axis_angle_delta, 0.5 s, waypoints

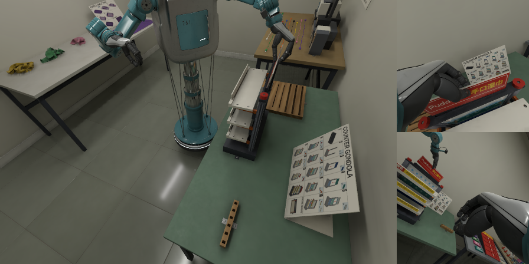R 392 -396 1228, 44 25 -86, 75 43 50, 19, tips 15 30 125, 24 64 126, 6 64 125. L 664 155 1219, 22 -32 -92, -70 -71 8, 1, tips 15 -38 124, 24 -53 125, 6 -55 125. Base. Camera 1213 -452 1600, -63 25 -74, 42 91 -5

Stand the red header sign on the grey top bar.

right position: 0.0 0.0 0.0; gripper: 2.0; thumb: 0.0 -0.1 0.0; index: 0.0 0.0 0.0; middle: 0.0 0.0 0.0
left position: -0.5 -0.8 -0.9; rotation: 0.37 -0.93 -0.07 6.2; gripper: 0.0; thumb: 0.1 -0.8 -0.2; index: -0.2 0.4 -0.2; middle: 0.0 0.5 -0.2
base: 0.0 0.0 0.0
